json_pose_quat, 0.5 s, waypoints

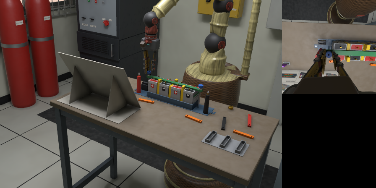R 411 -261 147, -1 0 -100, 3 100 0, 22. Base. Camera 1799 413 713, -80 -42 -42, -47 88 2
{"arm": {"position": [0.411, -0.261, 0.147], "rotation": [0.004, -0.013, -1.000, 0.001], "gripper": 0.022}, "base": [0.000, 0.000, 0.000]}

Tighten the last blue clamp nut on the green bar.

{"arm": {"position": [0.411, -0.262, 0.148], "rotation": [0.001, -0.206, -0.979, 0.006], "gripper": 0.034}}
